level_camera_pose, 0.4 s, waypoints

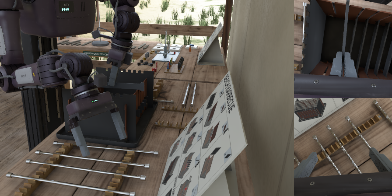R -101 355 638, 37 87 -33, -67 0 -74, 110. L -113 283 932, -24 97 3, 13 0 99, 5. Base. Camera 457, 1 34 94, 100 -2 0
R475589409537587467433500426110 L472571483476597503513500599005 B500500500

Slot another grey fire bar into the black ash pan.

R475589410537587467433500425110 L467571482476597505521500598000
